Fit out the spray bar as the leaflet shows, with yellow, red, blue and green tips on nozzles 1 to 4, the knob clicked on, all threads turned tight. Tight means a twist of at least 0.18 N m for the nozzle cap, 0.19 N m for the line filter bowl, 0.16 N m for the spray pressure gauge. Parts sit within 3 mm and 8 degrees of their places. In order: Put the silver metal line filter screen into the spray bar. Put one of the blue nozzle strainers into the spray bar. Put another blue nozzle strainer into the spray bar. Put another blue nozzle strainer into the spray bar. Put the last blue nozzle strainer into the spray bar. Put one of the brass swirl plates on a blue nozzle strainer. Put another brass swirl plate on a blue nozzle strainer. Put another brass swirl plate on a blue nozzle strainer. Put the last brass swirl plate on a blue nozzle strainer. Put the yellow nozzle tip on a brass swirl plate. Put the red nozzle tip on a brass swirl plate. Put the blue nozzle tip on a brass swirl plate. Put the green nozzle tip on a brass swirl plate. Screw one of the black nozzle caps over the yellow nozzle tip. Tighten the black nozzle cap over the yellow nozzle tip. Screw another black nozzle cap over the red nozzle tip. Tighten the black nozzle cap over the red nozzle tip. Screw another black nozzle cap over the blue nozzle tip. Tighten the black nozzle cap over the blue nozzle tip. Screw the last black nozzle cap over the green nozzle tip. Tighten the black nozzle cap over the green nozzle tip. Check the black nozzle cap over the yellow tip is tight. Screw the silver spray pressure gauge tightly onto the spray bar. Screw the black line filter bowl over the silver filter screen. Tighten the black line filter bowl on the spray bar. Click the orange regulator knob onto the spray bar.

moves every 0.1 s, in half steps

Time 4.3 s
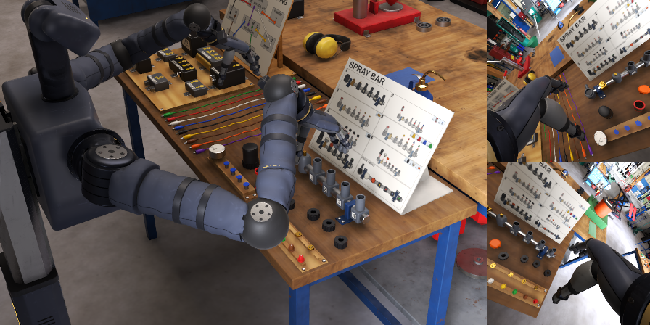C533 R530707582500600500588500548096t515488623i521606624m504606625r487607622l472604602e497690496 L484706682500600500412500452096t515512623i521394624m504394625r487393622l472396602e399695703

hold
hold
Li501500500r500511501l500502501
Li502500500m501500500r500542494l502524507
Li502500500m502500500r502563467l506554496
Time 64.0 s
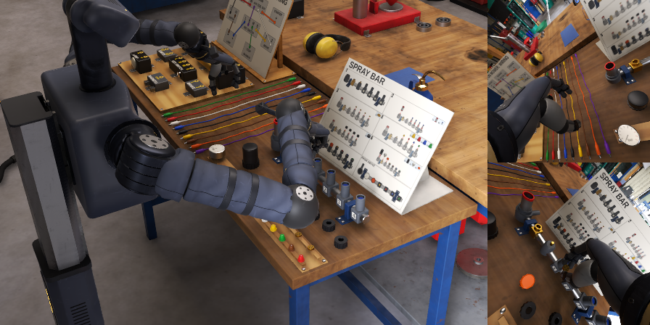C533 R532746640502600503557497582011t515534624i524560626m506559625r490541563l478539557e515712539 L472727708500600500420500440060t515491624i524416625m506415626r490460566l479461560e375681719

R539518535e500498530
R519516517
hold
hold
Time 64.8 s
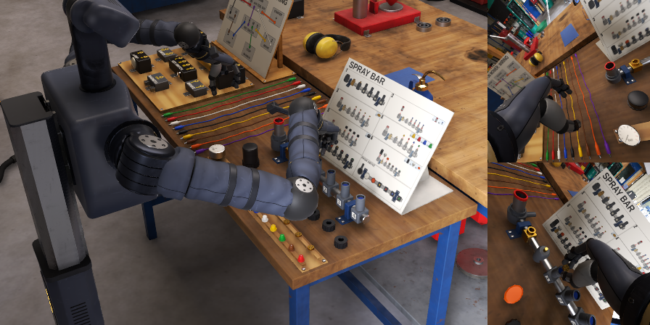C533 R537749645502600503555496584011t515534624i524560626m506559625r490541563l478539557e515712543 L472727708500600500420500440060t515491624i524416625m506415626r490460566l479461560e375681719

R499514497
R501514498t501503499
R500510500t500501500i500499500
Rt500499500i500501500m500501500
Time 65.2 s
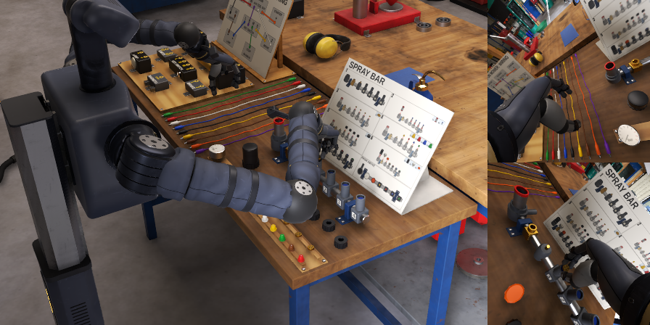C533 R537751645502600503555496584011t515534624i524560626m506559624r490541563l478539557e515714543 L472727708500600500420500440060t515491624i524416625m506415626r490460566l479461560e375681719

Rt500498500i500502500m500503500
Rt500497500i500504500m500504501
Rt500497500m500504501
R500500500m500504501
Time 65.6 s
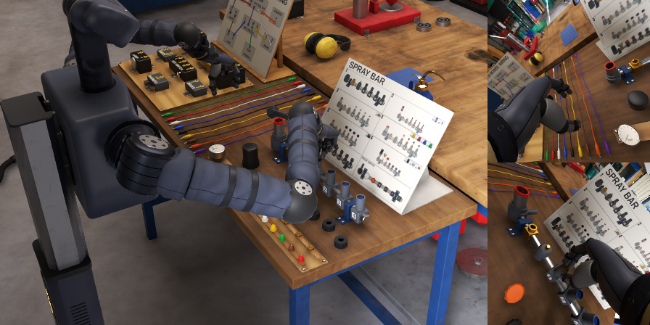C533 R537752645502600503555496584017t515531625i525563626m506561624r490541563l478539557e515714543 L472727708500600500420500440060t515491624i524416625m506415626r490460566l479461560e375681719

Rm500504501
Rm500504501
Rm500501501r500500501l500500501
Ri499500500r500500502l500500502
Rm500499500
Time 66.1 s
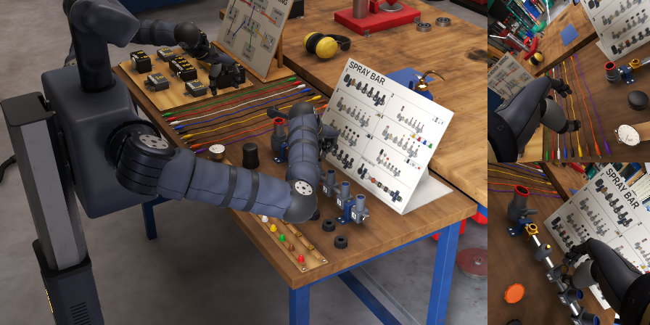C533 R537752645502600503555496584020t515530624i524564626m506565626r490541564l478539558e515714543 L472727708500600500420500440060t515491624i524416625m506415626r490460566l479461560e375681719

Rr500500502
R501498498502502501500t500498500i500502500m500502500l501500501
R498488495502510501500r500499501
R494480487500518500500
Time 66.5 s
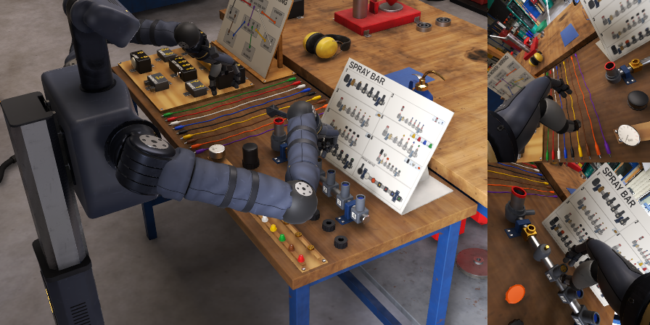C533 R537750644502600504559495581023t514528625i524566626m506566625r490540566l479539559e515714543 L473727708500600500420500440060t515491624i524416625m506415626r490460566l479461560e375681719

R481484468500522500500
R469496447500524500500
R459508429498524499500
R454516419498522499500
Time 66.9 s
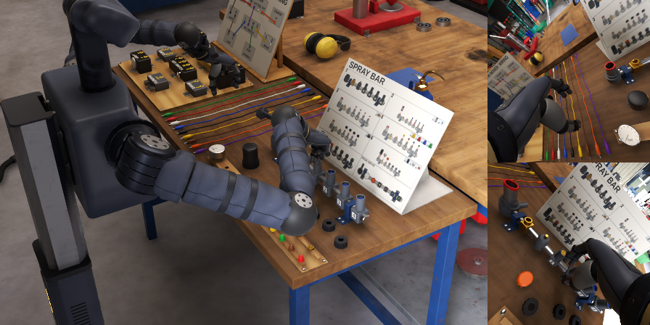C533 R530750632504600503572495569024t514528625i524566626m506566626r491540566l479539559e514716535 L472727708500600500420500440060t515491624i524416625m506415626r490460566l479461560e375681719

R453524416500522500500
R453528416499522502500
R454532419497522501500e480514440
R455538421497524501500e478514442
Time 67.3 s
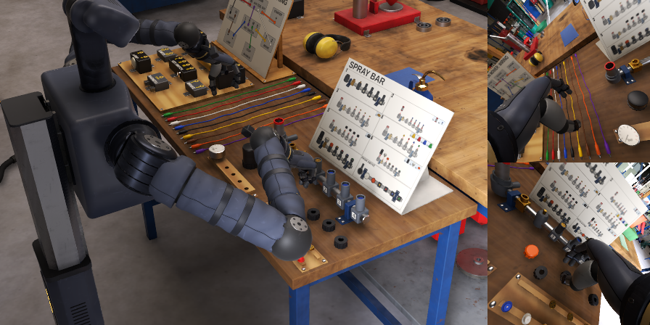C533 R520756614504600503582495556024t514528625i524566626m506566626r491540566l479539559e510720521 L472727708500600500420500440060t515491624i524416625m506415626r490460566l479461560e375681719

R456544426499524502500
R462548432500520500500
R472548452498512499500
R484542473
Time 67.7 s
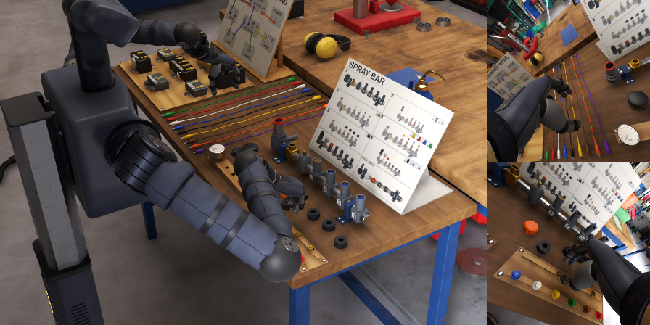C533 R513765602504600503589495546024t514528625i524566626m506566626r491540566l479539559e504725510 L472727708500600500420500440060t515491624i524416625m506415626r490460566l479461560e375681719

R493524489
hold
hold
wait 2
R500510500
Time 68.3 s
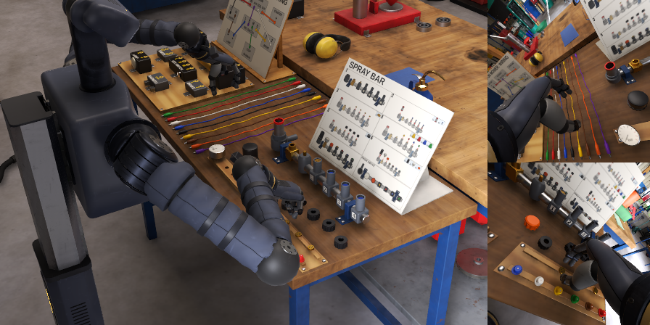C533 R512768601504600502589495546024t514528625i524566626m506566626r491540566l479539559e503725508 L472727708500600500420500440060t515491624i524416625m506415626r490460566l479461560e375681719

R500520500
R500524500
R500520500
R500512500
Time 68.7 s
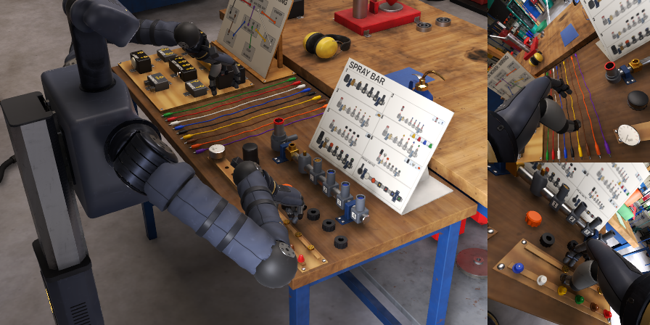C533 R512772601504600502589495546024t514528625i524566626m506566626r491540566l479539559e501727508 L472727708500600500420500440060t515491624i524416625m506415626r490460566l479461560e375681719

hold
hold
Rt501505500i500494500m500495500
Rt501506500
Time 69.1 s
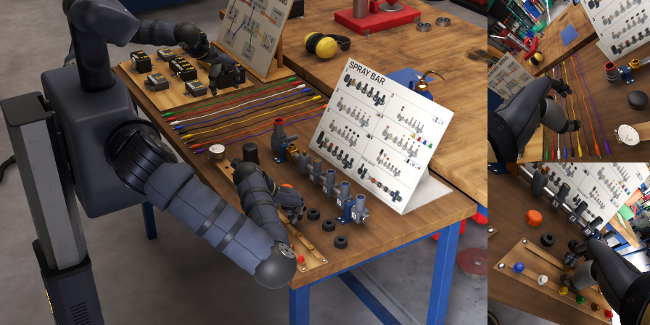C533 R512772601504600502589495546019t514529625i524563626m506564626r491540566l479539559e501727508 L472727708500600500420500440060t515491624i524416625m506415626r490460566l479461560e375681719

Ri500493500m500494500
Rt500505500i500493500m500494500
Rt500505500i500493500m500494500
Rt500501500i500498499m500497500
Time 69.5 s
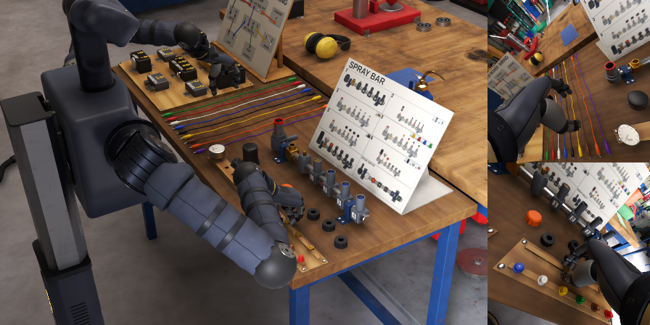C533 R512772601504600502589495546011t515532625i525558627m506559626r491540566l479539559e501727508 L472727708500600500420500440060t515491624i524416625m506415626r490460566l479461560e375681719

Rt500504498i499496498m500498498l500500499
Rr500501498
Rm500499499l500500498
Rr499501498
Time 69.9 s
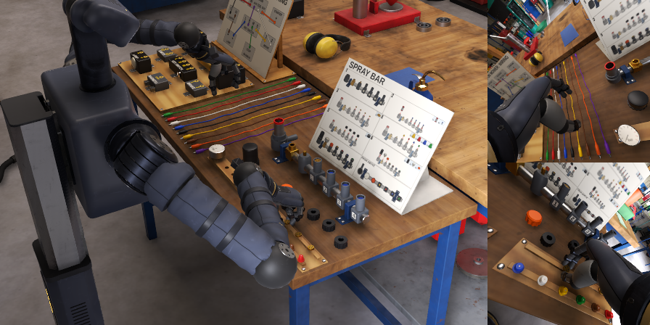C533 R513772601504600502589495546011t515533624i524558626m506559625r490541564l479539558e501727508 L472727708500600500420500440060t515491624i524416625m506415626r490460566l479461560e375681719

hold
hold
R501480503500490500500
R508458507500478500500e518466489
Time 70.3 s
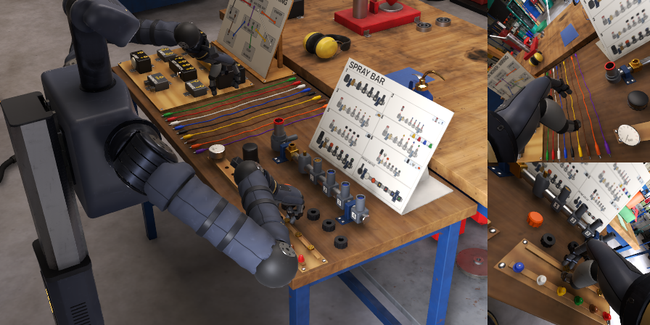C533 R513771601504600502587496548010t515533624i524557626m506559626r490541563l479539557e502726508 L472727708500600500420500440060t515491624i524416625m506415626r490460566l479461560e375681719

R528442522500472500500e530456500
R547438542500472500500e534458518
R560440554502472501500
R567446559502472501500
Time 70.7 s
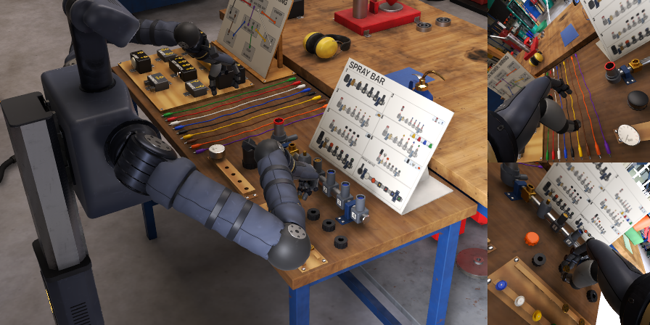C533 R523757611503600503574496567010t514533624i524557626m506559626r490541563l479539557e508717511 L473727708500600500420500440060t515491624i524416625m506415626r490460566l479461560e375681719

R570454562500474500500
R570458562500474500500
R570466562502472501500t502504499r500500499l500501499
R568474559502474501500
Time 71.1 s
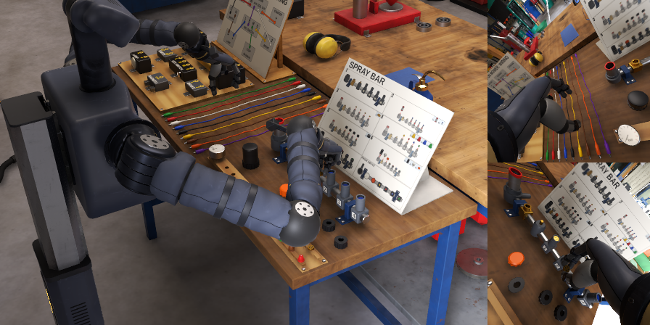C533 R538749624502600503559496581010t515533624i524557626m506559625r490541563l478540557e514712521 L472727708500600500420500440060t515491624i524416625m506415626r490460566l479461560e375681719

R554490546501484498500
R536502529
R516506514
hold
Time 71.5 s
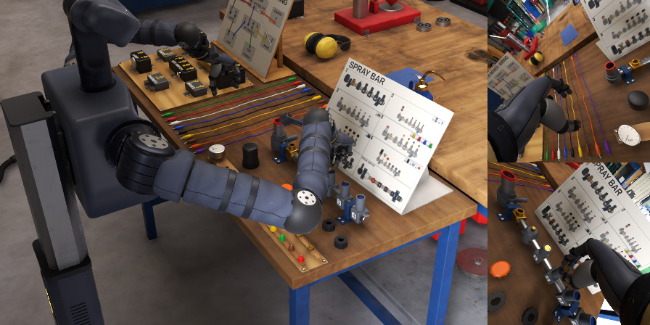C533 R545749630502600504555496584010t515532624i524557626m506559625r490541562l478540556e516710529 L473727708500600500420500440060t515491624i524416625m506415626r490460566l479461560e375681719

hold
hold
hold
R500506500
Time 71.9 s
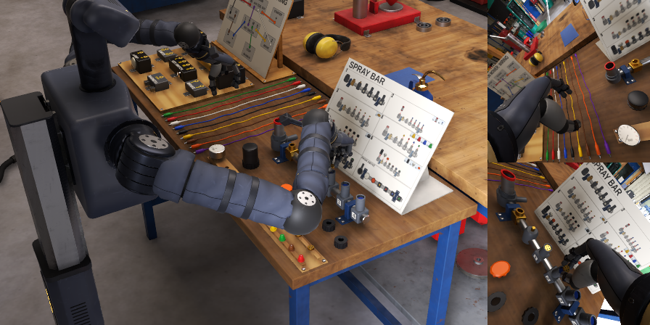C533 R545749630503600504555495583010t515532624i524557626m506559625r490541562l478540556e516710529 L473727708500600500420500440060t515491624i524416625m506415626r490460566l479461560e375681719

R500512500e501498498
R500514500
R501512498t500503499i499498499
Rt500501500i500499500m500499500
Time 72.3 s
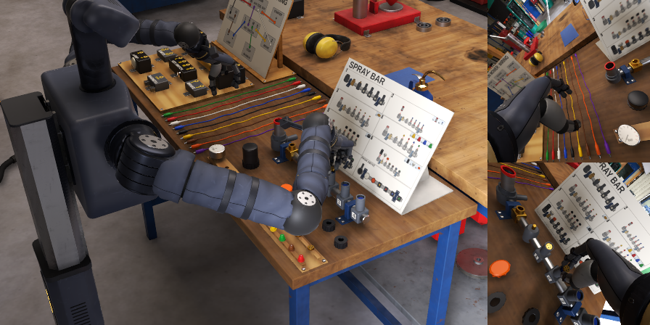C533 R545751630503600504555495583011t515532624i524557626m506558625r490541562l478540556e516710529 L472727708500600500420500440060t515491624i524416625m506415626r490460566l479461560e375681719

R499504497499500502500t500499500i500501500m500501500
Rt500498500i500502500m500503500
Rt500497500i500504500m500504501
R500504500t500496500i500504500m500505501
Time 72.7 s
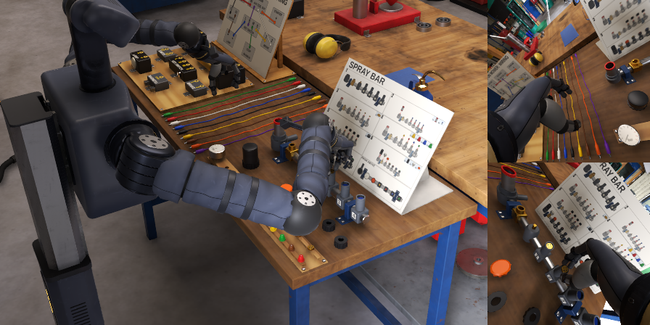C533 R545751630502600504555496584016t515529624i524561626m506559624r490541562l478540556e516711529 L472727708500600500420500440060t515491624i524416625m506415626r490460566l479461560e375681719

Rt500499500m500505501
Rm500506501
hold
Ri500502500m500504501r500500501
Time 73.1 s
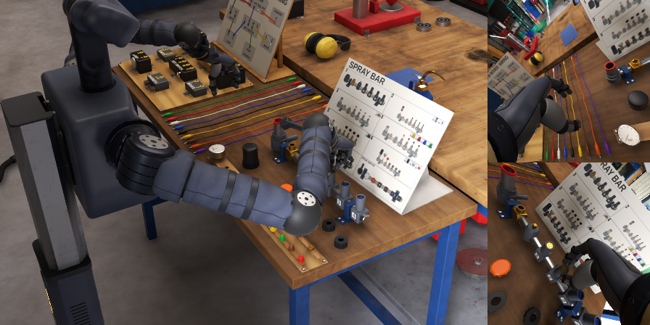C533 R545752630502600504555496584020t515529624i524562626m506565625r490541562l478540556e516711529 L473727708500600500420500440060t515491624i524416625m506415626r490460566l479461560e375681719

Ri500503500m500501500l500500501
Rm500499500r500500502
Ri500501500l500500502
R500496500500502500500t500498500i499502500m500501500r500500502
R498484495500510500500
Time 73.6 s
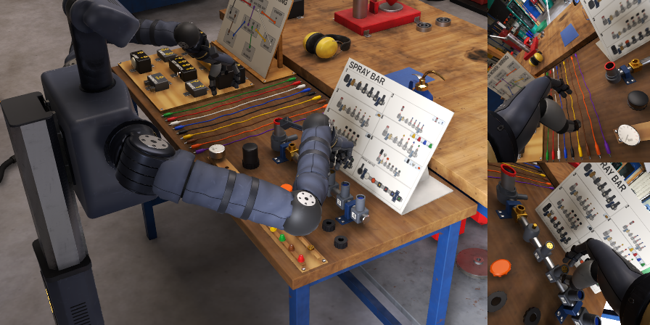C533 R545752630502600504555496583022t515528624i524566626m506565625r490541565l478540558e516711529 L472727708500600500420500440060t515491624i524416625m506415626r490460566l479461560e375681719

R493474489500518500500t500499500r500499501l501499501
R483478471500522500500
R469490449500522500500
R458508431500522500500
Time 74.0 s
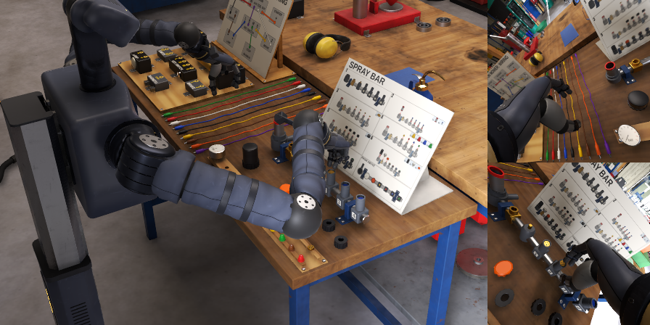C533 R541748624502600503567496574024t515527624i523567626m506567625r490540566l479539559e515710524 L472727708500600500420500440060t515491624i524416625m506415626r490460566l479461560e375681719

R453520422500524500500
R451530420500524500500
R453534422498522499500
R454538425497522501500e473506438
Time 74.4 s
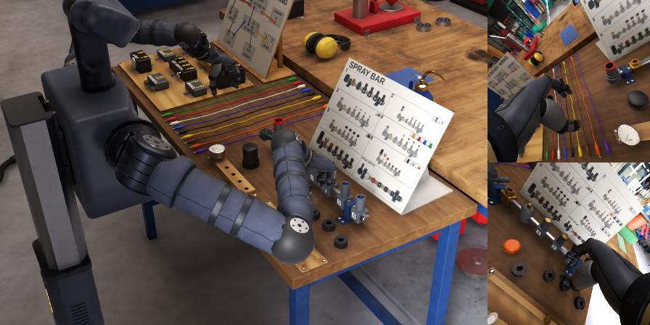C533 R531753607504600503579495561024t515527624i523567626m506567625r490540566l479539559e510714509 L472727708500600500420500440060t515491624i524416625m506415626r490460566l479461560e375681719

R454542425499522502500
R457546428500522500500
R461548436500522500500
R469542454
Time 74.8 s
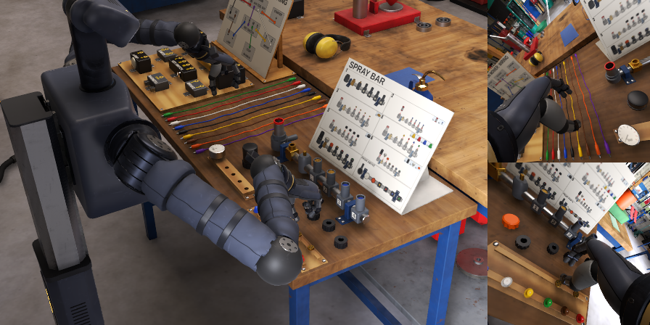C533 R522763592504600503588495547024t515527624i523567626m506567625r490540566l479539559e502716497 L472727708500600500420500440060t515491624i524416625m506415626r490460566l479461560e375681719

R481534470497504501500
R492520487
hold
hold
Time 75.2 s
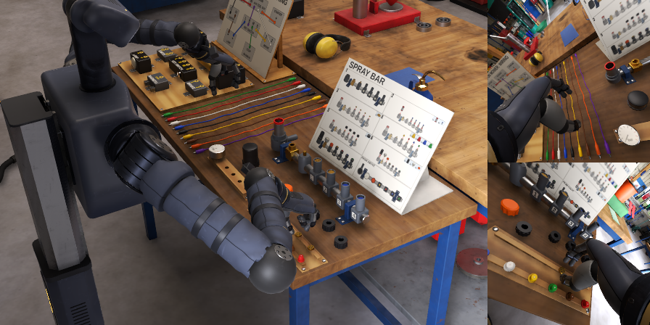C533 R519768588504600502589496545024t515527624i523567626m506567625r490540566l479539559e500717494 L472727708500600500420500440060t515491624i524416625m506415626r490460566l479461560e375681719

hold
hold
R500510500
R500520500
R500524500
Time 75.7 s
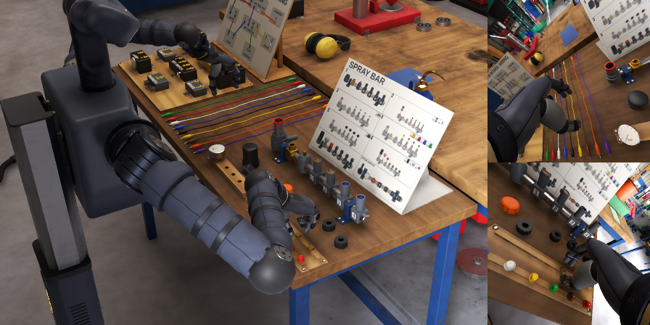C533 R519769588504600502589496546024t515527624i523567626m506567625r490540566l479539559e500717494 L472727708500600500420500440060t515491624i524416625m506415626r490460566l479461560e375681719

R500520500
R500512500
hold
hold
Rt500504500i500494500m500496500
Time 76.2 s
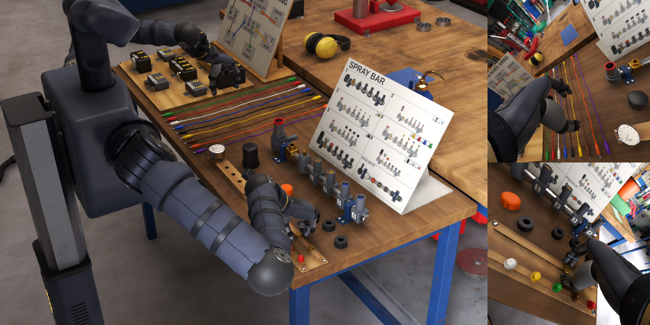C533 R519772588504600502589496546024t515527624i523567626m506567625r490540566l479539559e499718494 L472727708500600500420500440060t515491624i524416625m506415626r490460566l479461560e375681719

Rt500505500i500493500m500495500
Rt500505500i500493499m500495500
Rt500505500i500493499m500495500
Rt500504500i500494500m500495500
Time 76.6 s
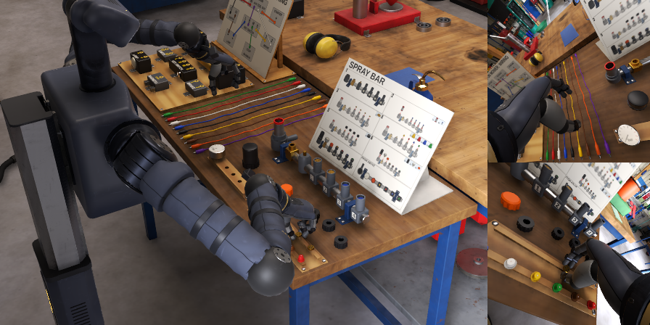C533 R519772588504600502589496546013t515532625i524559626m506560626r490540566l479539559e499718494 L472727708500600500420500440060t515491624i524416625m506415626r490460566l479461560e375681719

Rt500500499i500500499m500495500
Rt500503499i500498499m500499499
R498502499t500505499i499497499m500499499r500500499l500500499
Rr500501498l500500498
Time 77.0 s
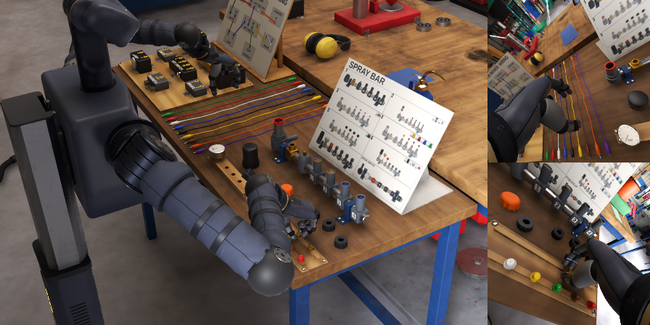C533 R519772588504600502589496546011t515532624i524558626m506559625r490540566l479539559e499718494 L472727708500600500420500440060t515491624i524416625m506415626r490460566l479461560e375681719

hold
Rt501504499r500500498
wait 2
R503480503500488500500
R510460508500476500500
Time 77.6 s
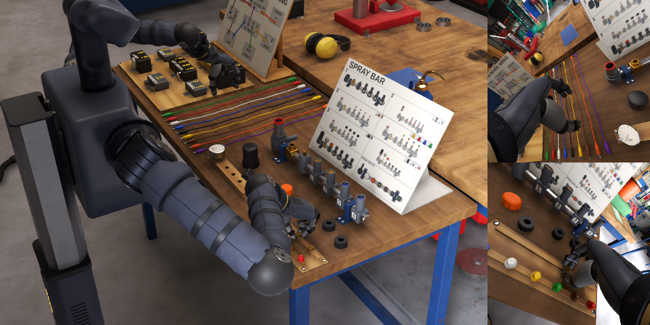C533 R519771588503600502587496549011t515533625i524558626m506559626r490540563l478539557e499717494 L472727708500600500420500440060t515491624i524416625m506415626r490460566l479461560e375681719

R528442522501472498500e522460499
R546436537502474501500
R562440549502474501500
R570448556500472500500
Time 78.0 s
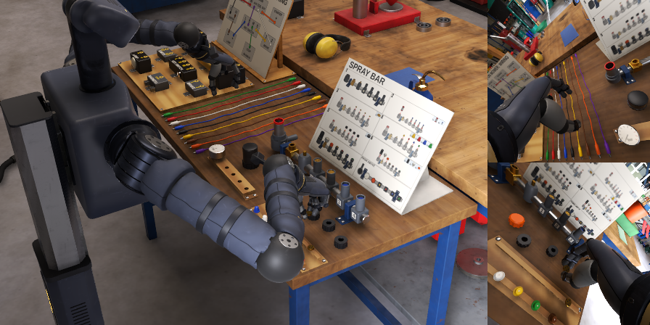C533 R528759595503600503576496565011t515533625i524558626m506559626r490540563l478539557e505710496 L472727708500600500420500440060t515491624i524416625m506415626r490460566l479461560e375681719

R573454559500472500500
R573458559500472500500
R572464556500472500500
R568472555503474499500
